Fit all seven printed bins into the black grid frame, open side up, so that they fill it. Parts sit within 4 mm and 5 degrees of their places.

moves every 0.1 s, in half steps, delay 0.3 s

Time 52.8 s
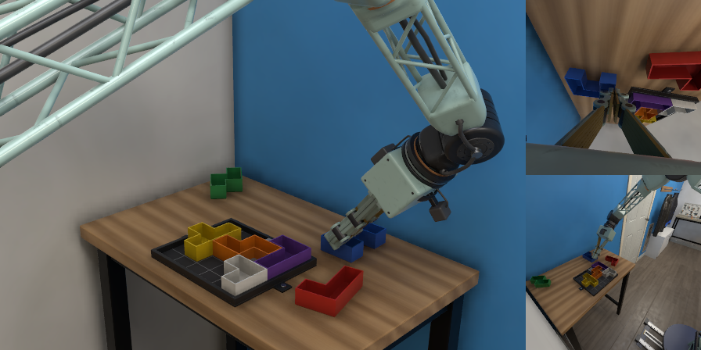C522 R535638523452575545431500428000e507500425

R492456504497504500500
R480470509494512501500
R467478515492522501500
R458484517488528498500
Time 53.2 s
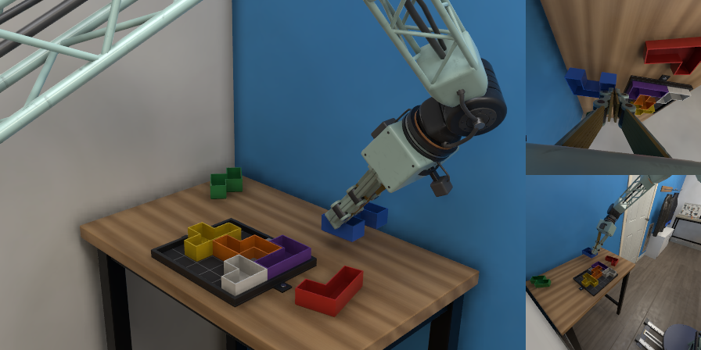C522 R535627523454576545430500429000e504492423

R455486520487532497500
R451490522487534497500
R451492522487534497500
R453492524487534497500
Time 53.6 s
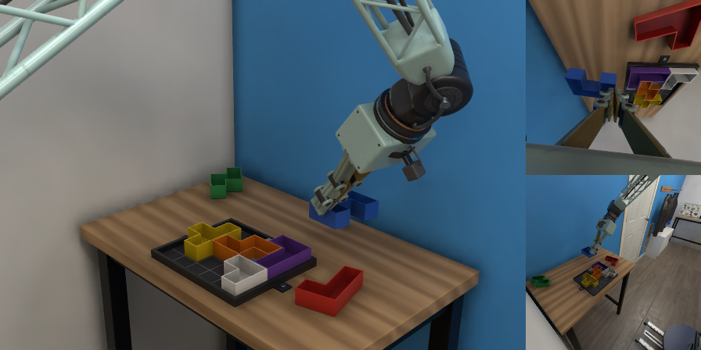C522 R527623527461579548418495442000e496482423

R453492524490534497500
R453496524491536495500
R456498523494536495500
R456500523494536495500
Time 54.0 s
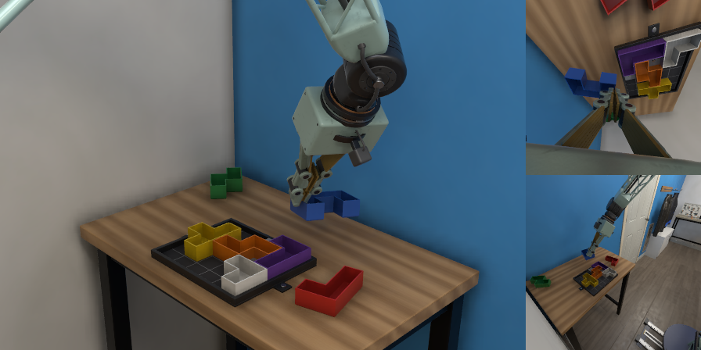C522 R517621532476584549406492467000e483470425

R455500520495536496500
R454502522497536495500
R458504520498536493500
R458506520499536494500
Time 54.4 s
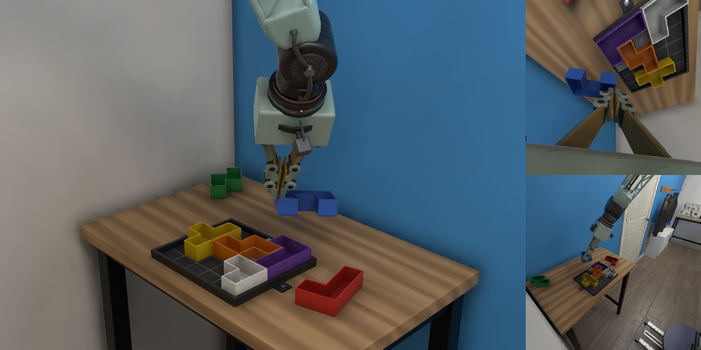C522 R507621537492586550400494495000e469462429

R459508519502536494500
R458508517503536493500
R456510516503536493500
R457512515505536491500
